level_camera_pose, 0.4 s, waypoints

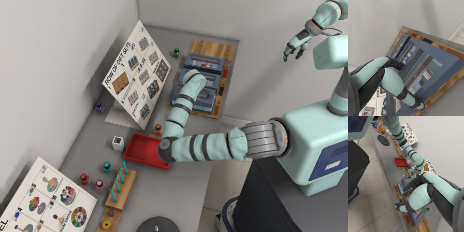R 445 814 902, 0 100 0, -96 0 -27, 23, tips 12 15 105, 13 64 106, 5 36 62. L 82 1045 930, -17 98 4, -26 -1 -97, 81, tips 13 13 102, 18 -90 104, 3 -89 105. Base. Camera 1142, 0 79 61, 100 0 0
R611703475500600500404500473023t500500500i500500500m500500500 L521761482483598504474499403081t500500500i500500500m500500500 B500500500

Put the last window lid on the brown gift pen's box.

Rt501499500m500500499 L522765487483598505474500403075t500493502i499511503m500504500
